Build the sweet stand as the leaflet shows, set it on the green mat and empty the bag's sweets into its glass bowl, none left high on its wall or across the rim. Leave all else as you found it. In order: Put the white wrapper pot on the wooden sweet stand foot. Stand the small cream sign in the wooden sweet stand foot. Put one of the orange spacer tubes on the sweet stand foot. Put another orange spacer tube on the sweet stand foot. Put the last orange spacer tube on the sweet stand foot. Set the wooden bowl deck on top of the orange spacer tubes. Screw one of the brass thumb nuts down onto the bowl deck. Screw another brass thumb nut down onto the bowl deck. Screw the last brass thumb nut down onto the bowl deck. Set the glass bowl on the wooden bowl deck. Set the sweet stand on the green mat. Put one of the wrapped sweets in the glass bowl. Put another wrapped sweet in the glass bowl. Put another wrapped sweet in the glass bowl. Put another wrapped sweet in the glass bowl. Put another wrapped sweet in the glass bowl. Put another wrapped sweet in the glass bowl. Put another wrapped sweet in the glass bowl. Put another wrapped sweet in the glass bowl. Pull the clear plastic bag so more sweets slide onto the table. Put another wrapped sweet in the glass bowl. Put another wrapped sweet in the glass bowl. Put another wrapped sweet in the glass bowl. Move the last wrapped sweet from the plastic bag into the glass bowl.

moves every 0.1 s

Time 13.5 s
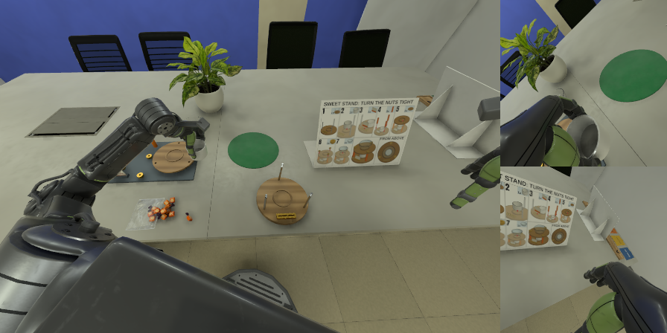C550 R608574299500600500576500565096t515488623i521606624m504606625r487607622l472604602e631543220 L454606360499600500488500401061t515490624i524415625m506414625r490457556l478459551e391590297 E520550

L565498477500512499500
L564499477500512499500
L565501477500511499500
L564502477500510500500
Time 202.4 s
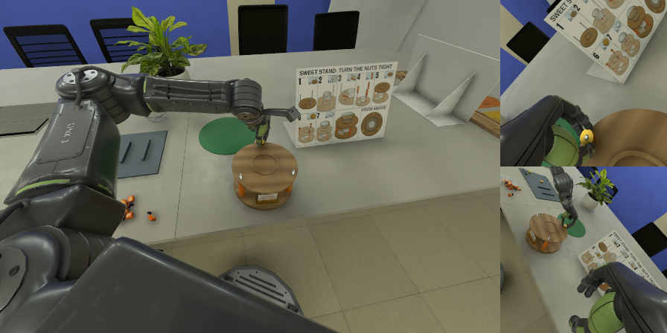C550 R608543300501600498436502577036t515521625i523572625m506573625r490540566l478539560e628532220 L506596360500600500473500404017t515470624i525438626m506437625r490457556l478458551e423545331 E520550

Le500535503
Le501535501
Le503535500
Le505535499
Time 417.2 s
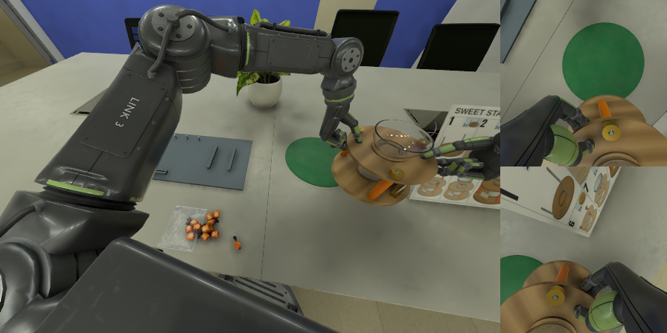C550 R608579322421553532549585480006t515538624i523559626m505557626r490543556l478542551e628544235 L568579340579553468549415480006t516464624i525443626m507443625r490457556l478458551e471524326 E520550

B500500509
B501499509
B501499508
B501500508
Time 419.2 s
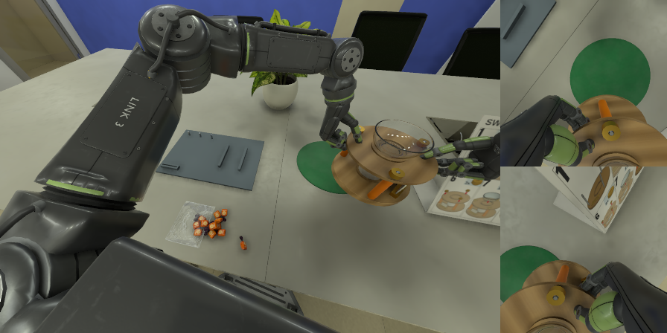C550 R608579322421553533549585480005t515538624i523559626m504557625r490543556l478542551e628545235 L568579340579553468549415480006t516464624i525443626m507443625r490457556l478458551e471524326 E520550

B501500501
hold
B500500503
Lt501484494 B500500504
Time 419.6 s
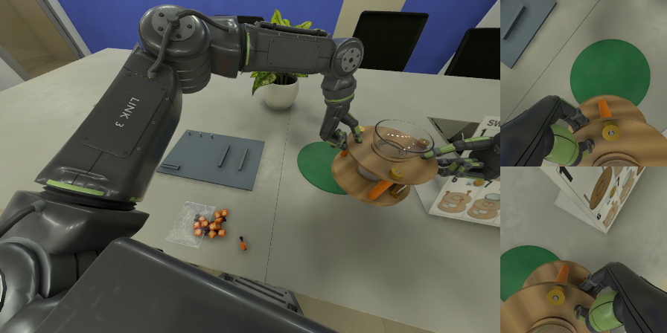C550 R608579322421553533549585480005t515538624i523559626m504557625r490543556l478542551e628544235 L568579340579553468549415481006t516464624i525443626m507443625r490457556l478458551e471524326 E520550

B500500505
B500500505
B501500506
B501500507
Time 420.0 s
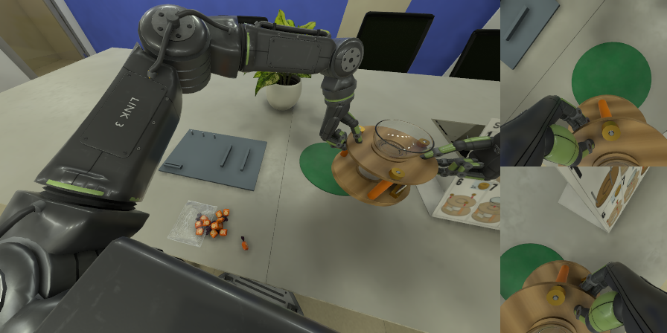C550 R608579322421553533549585480005t515538624i523559626m504557625r490543556l478542551e628545235 L568579340579553468549415480006t516464624i525443626m507443625r490457556l478458551e471524326 E520550

B501500508
Rt503516494m501486492 B500499508
B500499508
B501500508
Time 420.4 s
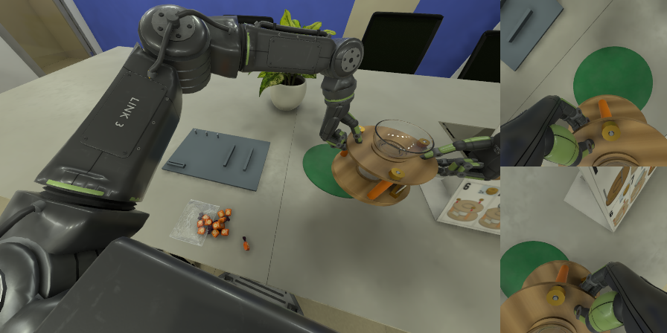C550 R608579322421553533549585480005t515538624i523559626m505557626r490543556l478542551e628545235 L568579340579553468549415480006t516464624i525443626m507443625r490457556l478458551e471524326 E520550

B501500509
B501500509
B501500509
B501500508
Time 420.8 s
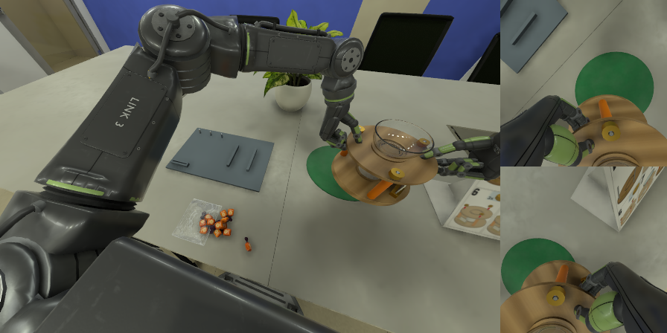C550 R608579322421553532549585480005t515538624i523559626m505557625r490543556l478542551e628544235 L568579340579553468549415480006t516464624i525443626m507443625r490457556l478458551e471524326 E520550

B500499508
B500499508
B501500507
B501500506
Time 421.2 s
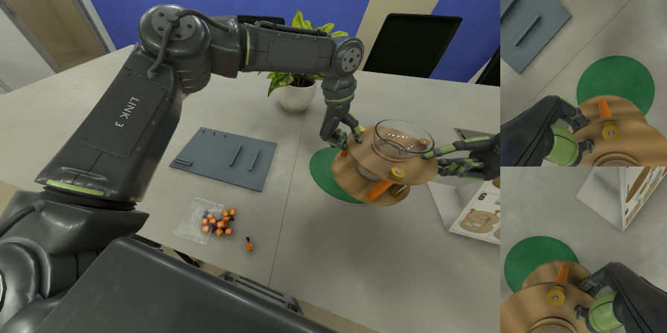C550 R608579322421553533549585480005t515538624i523559626m505557625r490543556l478542551e628545235 L568579340579553468549415480006t516464624i525443626m507443625r490457556l478458551e471524326 E520550

B500500506
B500500505
B500500504
B500500503
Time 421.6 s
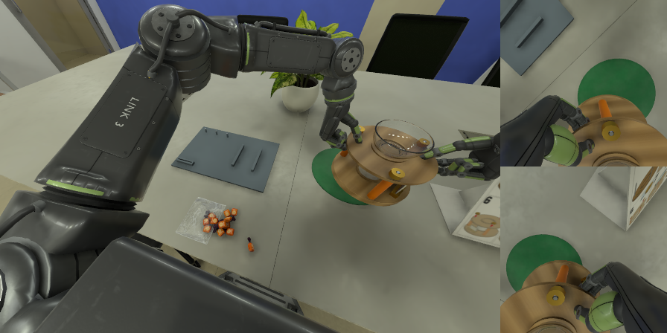C550 R608579322421553532549585480005t515538624i523559626m505557625r490543556l478542551e628544235 L568579340579553468549415480006t516464624i525443626m507443625r490457556l478458551e471524326 E520550

hold
hold
hold
R499498500 L498499500
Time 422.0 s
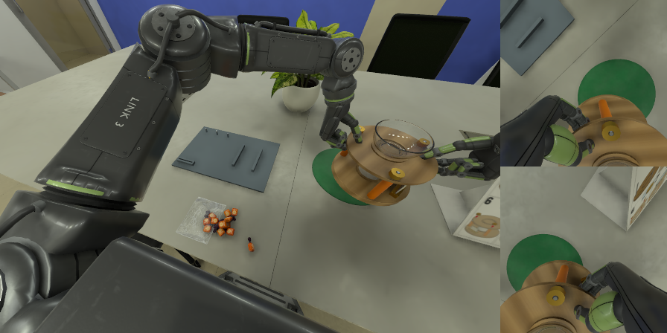C550 R608579322421553533549585480005t515538624i523559626m505557625r490543556l478542551e628544235 L568579340579553468549415480006t516464624i525443626m507443625r490457556l478458551e471524326 E520550

R500505507 L499506507
R502514516 L501514516
R504523525500499499500 L503523524500499501500
R505527529 L503527527
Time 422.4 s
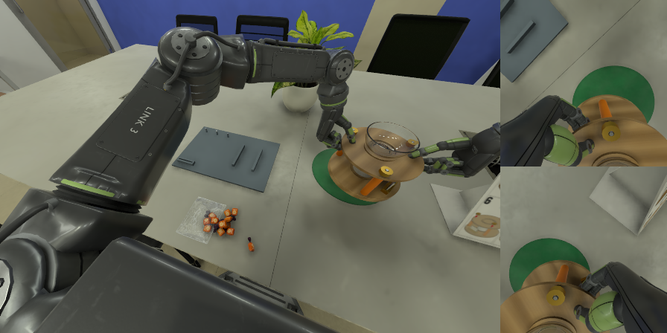C550 R609587330421553532549585480005t515538624i523559626m505557625r490543556l478542551e627546242 L570587348579553469549415481006t516464624i525443626m507443625r490457556l478458551e474530327 E520550

R504524526500499499500 L502524523
R502515518 L501516517501499500500
R501505508 L500506507
R499499501
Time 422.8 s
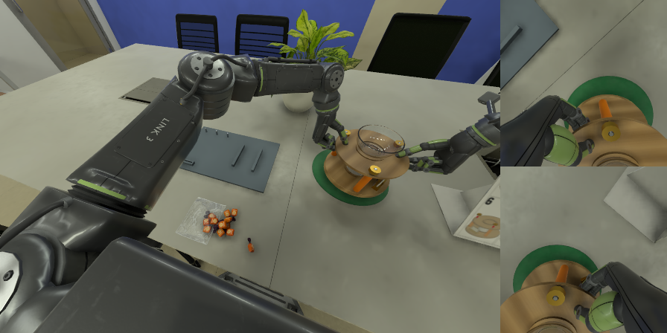C550 R611594337421552531549585481005t515538624i523559626m505557625r490543556l478542551e623549250 L571594354580552470549415482005t516464624i525443626m507443625r490457556l478458551e478538327 E520550

L498497498
hold
hold
hold
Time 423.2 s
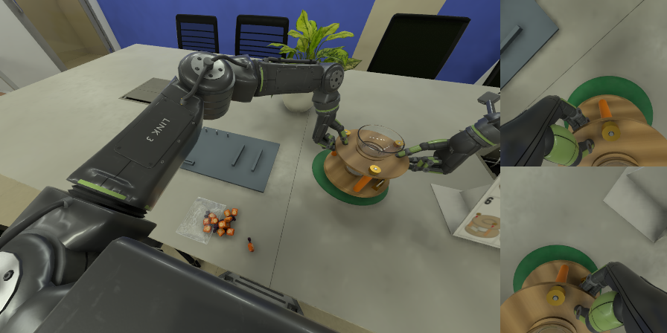C550 R611594337421552531549585481005t515538624i523559626m505557625r490543556l478542551e624549250 L571594354580553470549415482005t516464624i525443626m507443625r490457556l478458551e478538328 E520550

hold
Rt502515495i498488496
hold
L498497499
R498499501 L497498501
R498500502 L497500502
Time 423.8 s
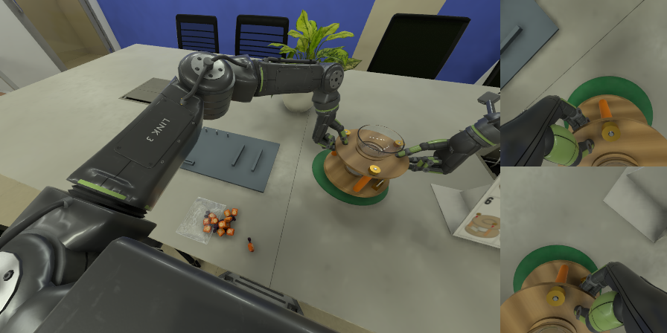C550 R611594338421552532549585481005t514537624i523558626m505557625r490543556l478542551e623550250 L570594355580553470549415482005t516464624i525443626m507443625r490457556l478458551e478538328 E520550

R497501503 L497501503
R497500503 L497501502
R497500502 L497500502
R498501502 L497501502
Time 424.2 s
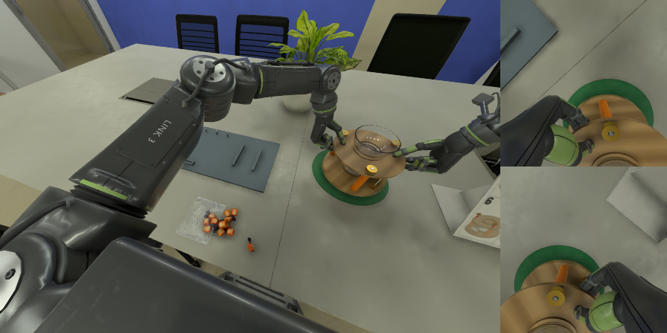C550 R610595339421552531549585481005t514537624i523558626m505557625r490543556l478542551e623550252 L570596356580552470549415482005t516464624i525443626m507443625r490457556l478458551e478540328 E520550

R498502501 L497502501
R498502500 L497503500
R498502499 L497502499
R498502499 L498502499
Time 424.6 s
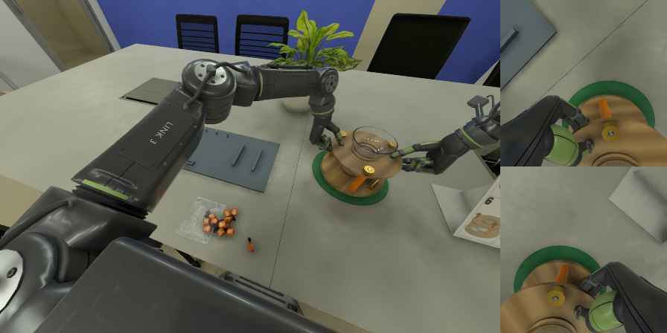C550 R610597340421552532549585481005t514537624i523558626m505557625r490543556l478542551e623551252 L570598357580553470549415482005t516464624i525443626m507443625r490457556l478458551e478541328 E520550

R499502499 L498502498
R499502499 L498502498
R499502499 L498502499
R498502499 L498503499
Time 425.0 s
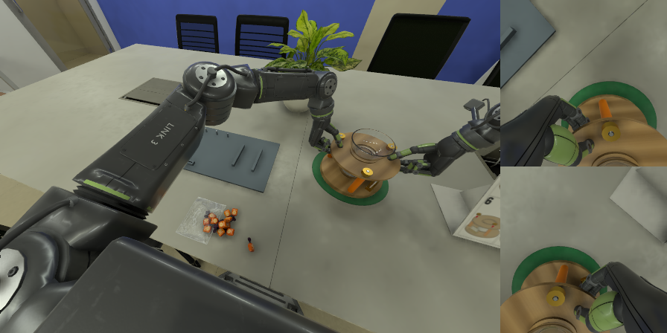C550 R610600340421552531549585481006t514537624i523558626m505557625r490543556l478542551e623552253 L570600357580553470549415482005t516464624i525443626m507443625r490457556l478458551e478542328 E520550

R498502499 L498503498e504502498
R498501499 L498502498e505501498
R499500499 Le504502498
R499497499 L498497499
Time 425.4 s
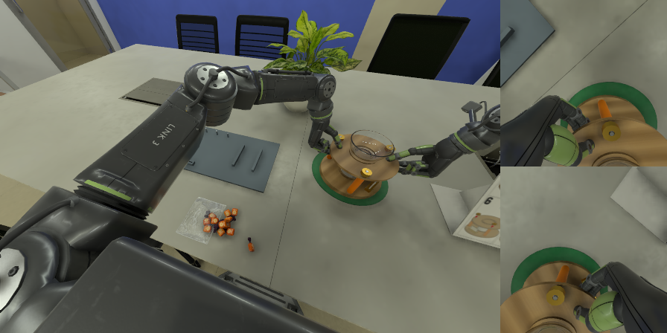C550 R610601340421552532549585481006t514537624i523558626m505557625r490543556l478542551e623553253 L570601357580552470549415481005t516464624i525444626m507444624r490457556l478458551e479543328 E520550

hold
hold
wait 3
R498498499 L498498498
L498499498
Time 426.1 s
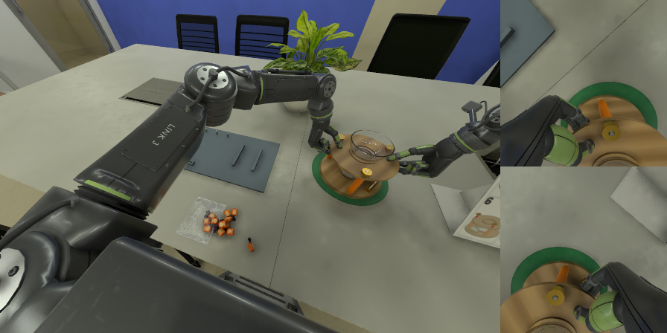C550 R610601340421552531549585481006t514537624i523558626m505557625r490543556l478542551e623553253 L570601357580553470549415482005t516464624i525443626m507444624r490457556l478458551e478543328 E520550

hold
R499499499
hold
hold
R499497499 L498497499
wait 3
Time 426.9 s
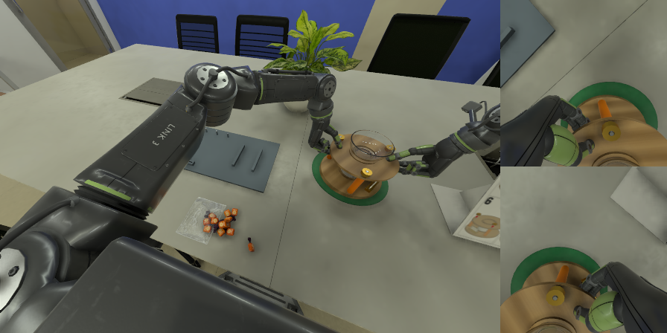C550 R610601340421552531549585481006t514537624i523558626m505557625r490543556l478542551e623553253 L570601357580553470549415482005t516464624i525443626m507444624r490457556l478458551e479543328 E520550

R498499499500500500500t502510497i499494498m500492496 L498499499500500500500t501490497i498507498m499508496
Rt500502500i500499500m500499500 Lt500498500i500501500m500501500
Rt500498500i500502500m500502500 Lt500502500i500498500m500498500
Rt500496500i500504500m500504500 Lt500504500i500497500m500496500
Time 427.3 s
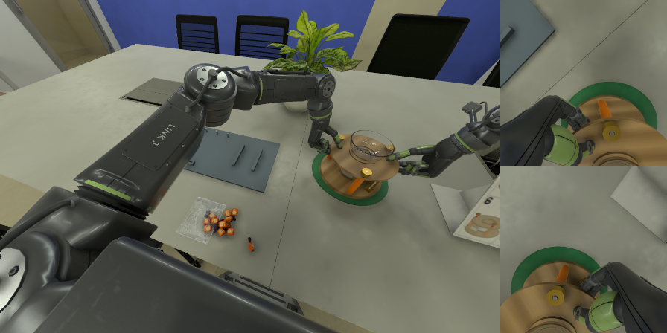C550 R610601340420552532548586481009t514535624i524560626m505559626r490543556l478542551e623553253 L570601357580552470549415482009t516466624i525441626m507442625r490457556l478458551e479543329 E520550

R499499499500500499500t500492499i500507499m500508499r500499501l500499501 L499499499t500508499i501491499m500492499r500501501l500501501
R499499499t500488500i500510499m500511499r500500503 Lt500511500i500488499m500489500r500501502l500500503
Rt500492500i500507500m500508500r500499504l501498505 Lt500507500i499491499m500492500r500502506l501502505
Ri500503500m501503500r500498507l500499504 Lt499503501i498497500r500501504l500501503
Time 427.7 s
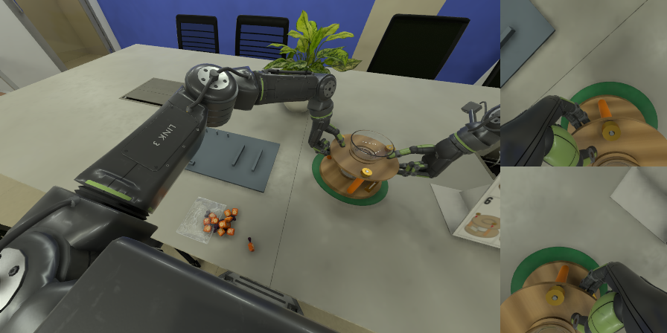C550 R610601340421552532549585481029t514525624i524569625m505569625r490542559l478540553e623553253 L570601357580553470549415482029t516475624i525431625m507432625r490459560l478460555e479543328 E520550

R503498498l501498506 L494499501r500503504l500501502
R513499493t501500500i500499500r500499504 L484500505r500502504l501501503
R520493490500500499500r500500502l501499504 L477493509
R518477491r500500502l500500502 L479477508l501501503
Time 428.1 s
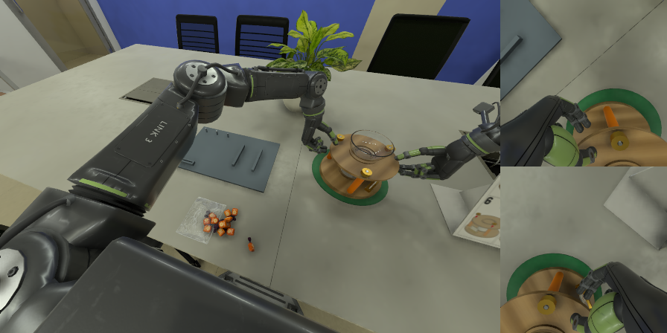C550 R615600338421552532549585481029t515525624i524569625m506568625r490540564l479539558e623553252 L565601360580553470549415482029t515475625i524432625m507431625r490461564l479461558e474542330 E520550

R511463493 L486464504r500499501
R505461496 L493461501r500499501
R500469498 L497469500r500499501e502484495
R499483500 L499484500e503491496
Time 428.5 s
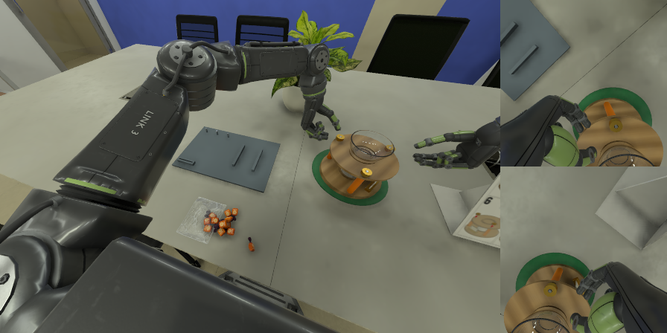C550 R619585336421553532549585481029t515525624i524568625m506568625r490540566l479539559e623547251 L561585361580553470549415482029t515475625i524432625m507431625r490460566l479461559e471535330 E520550

L499495500
hold
hold
Ri500501500
Rt499494502i499509502m499494496
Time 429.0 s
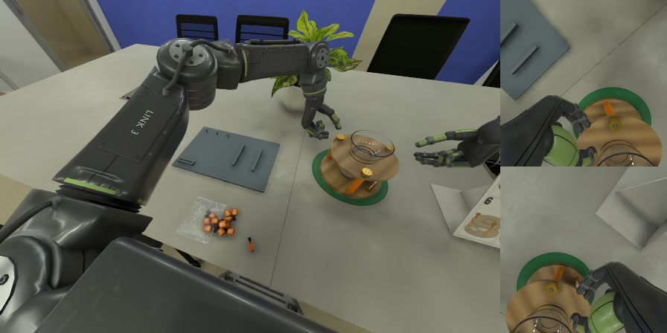C550 R619585336421553531549585481029t515525624i524568626m506568625r490540566l479539559e623547252 L561585361579553470549415482029t515475625i524432625m507431625r490460566l479461559e471534329 E520550

Rt500481502i497522502m499480481
Rt500470500i496531499m499476463
Rt501470498i495527497m500484461
Rt500479497i497517497m500495473
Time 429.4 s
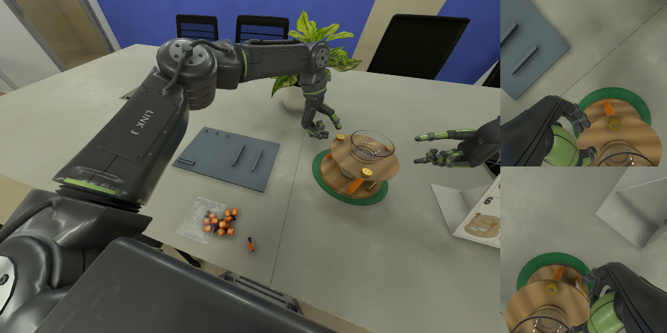C550 R619585336421553532549585481059t515497625i520599626m505544590r490540566l479539559e623547252 L561585361580553470549415482029t515475625i524432625m507431625r490460566l479461559e471534329 E520550

Ri495507498m501499487
Rm501499494
Rm501500495
E495500
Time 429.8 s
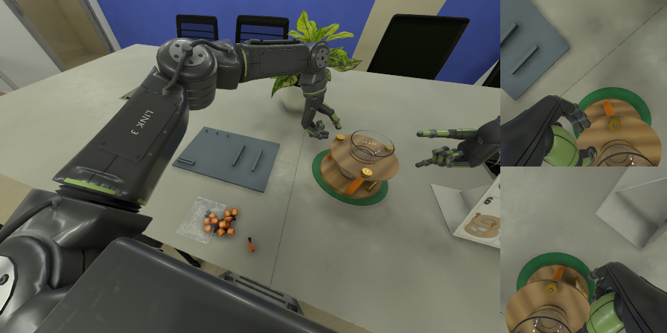C550 R619585336421553531549585481072t515488623i515605624m506543576r490540566l479539559e623547252 L561585361580553470549415482029t515475625i524432625m507431625r490460566l479461559e471534329 E520550

E474500
E442500
E411500
E393500
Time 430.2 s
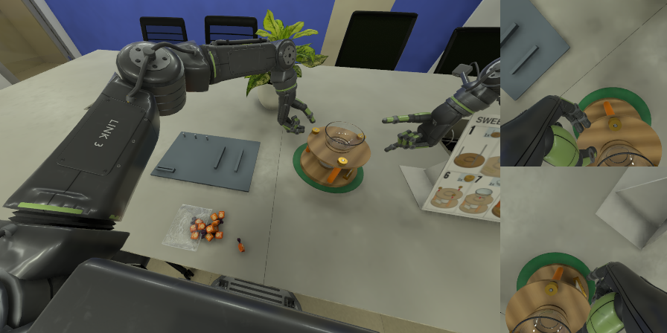C550 R597585357417553516552585491072t515488623i515606624m507544574r490540566l479539559e617547275 L536585371584553486552415492029t515475625i524432625m507431625r490460566l479461559e453534322 E509550

E393500
L499499498501500500500 E413500
E446500
hold
